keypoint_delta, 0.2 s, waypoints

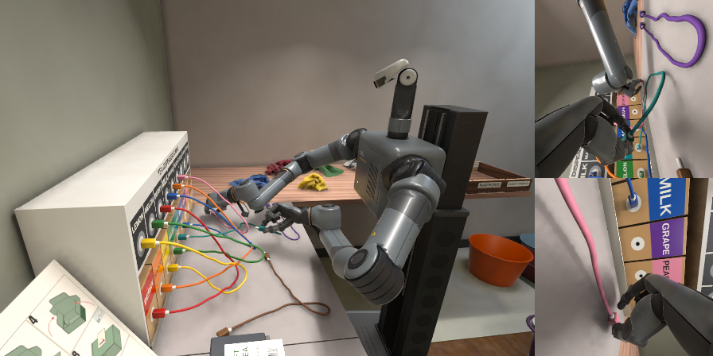R -232 540 1113, -32 71 63, -94 -19 -27, 12, tips 17 26 124, 25 66 125, 6 43 74, -13 41 66. L -4 478 857, -85 44 -28, 44 32 -84, 2, tips 17 -34 123, 25 -59 124, 6 -45 64, -14 -43 56. Base. Camera 567, 0 33 94, 100 -1 0

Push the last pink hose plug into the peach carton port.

R498511505503501501495499498t500500500i499500500m500500500r500500500 L501500500497498503501501496t505483495i498517493m500500500r500500500 B500500500
